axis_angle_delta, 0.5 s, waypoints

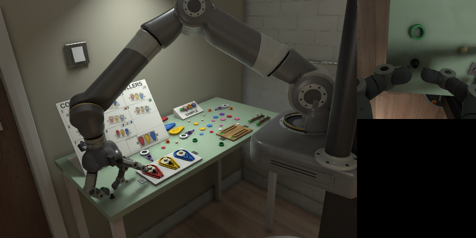R 493 416 29, 0 -9 -100, 0 -100 9, 12, tips 0 -19 158, 30 125 157, 0 16 160, -30 124 157. Base. Camera -177 801 569, 63 -67 -39, -75 -66 -7

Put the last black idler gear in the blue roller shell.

position: 0.1 -0.1 -1.7; rotation: 0.82 -0.49 -0.30 0.2; gripper: 1.2; thumb: 0.0 0.0 0.0; index: 0.0 -0.1 0.0; middle: 0.0 -0.1 0.0; ring: 0.0 0.0 0.0
base: 0.0 0.0 0.0
